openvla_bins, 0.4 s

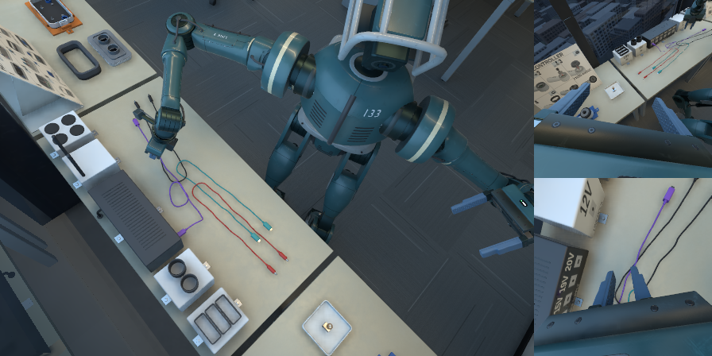R -357 -86 1064, -45 33 83, 27 -84 48, 28. L 447 112 727, -86 42 29, -8 -67 74, 110. Base. Camera 1038, 12 -46 -88

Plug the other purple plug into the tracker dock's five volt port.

81 59 159 118 164 201 64 128 128 128 128 128 128 255 128 128 128
